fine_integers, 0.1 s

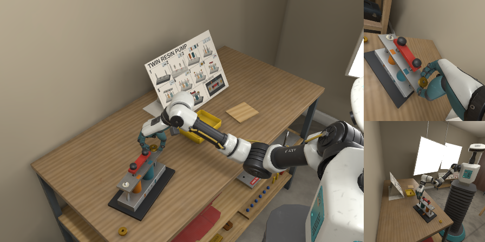R 567 -364 137, 0 -1 -100, 98 18 0, 34, tips 15 22 124, 24 71 125, 6 71 125, -10 40 66, -21 39 60. Base. Camera 255 481 1061, 18 -73 -66, -97 -24 0
56689,-36425,13734,20058,24110,-75,3407,1508,2233,12438,2376,7149,12527,627,7132,12523,-998,4021,6618,-2096,3943,5968,0,0,0

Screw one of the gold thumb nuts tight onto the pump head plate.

56672,-36491,13917,17130,26369,28,3441,1518,2205,12442,2371,7168,12497,604,7185,12503,-1004,4027,6675,-2068,3945,5979,10,4,-1
